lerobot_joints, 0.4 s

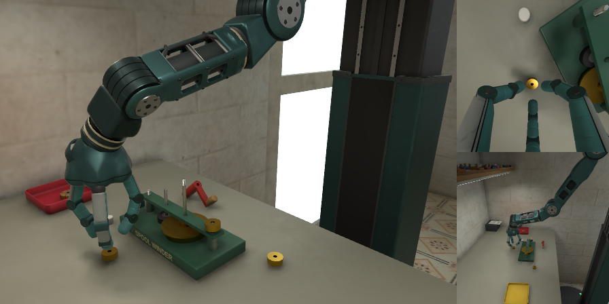R joints -4 23 51 -39 -54 -110, 533 -25 50, 0 0 -100, -66 75 0, 34, tips 0 -25 152, 22 13 152, -22 13 153. Torso joints 834. Base. Camera 628 484 340, -51 -80 -31, -84 54 0
{"j1.pos": -3.8, "j2.pos": 23.1, "j3.pos": 50.7, "j4.pos": -39.0, "j5.pos": -53.9, "j6.pos": -109.8, "grip.pos": 23, "thumb_x.pos": 0.0, "thumb_y.pos": -24.7, "thumb_z.pos": 152.0, "index_x.pos": 21.9, "index_y.pos": 12.6, "index_z.pos": 152.3, "middle_x.pos": -21.8, "middle_y.pos": 12.6, "middle_z.pos": 152.6, "t1.pos": 833.6, "forward.pos": 0.0, "left.pos": 0.0, "turn_left.pos": 0.0}

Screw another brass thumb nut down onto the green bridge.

{"j1.pos": -3.8, "j2.pos": 24.5, "j3.pos": 46.4, "j4.pos": -40.3, "j5.pos": -51.6, "j6.pos": -107.5, "grip.pos": 23, "thumb_x.pos": 0.0, "thumb_y.pos": -24.8, "thumb_z.pos": 152.0, "index_x.pos": 22.3, "index_y.pos": 12.3, "index_z.pos": 152.3, "middle_x.pos": -22.1, "middle_y.pos": 12.6, "middle_z.pos": 152.6, "t1.pos": 833.6, "forward.pos": 0.0, "left.pos": 0.0, "turn_left.pos": 0.0}
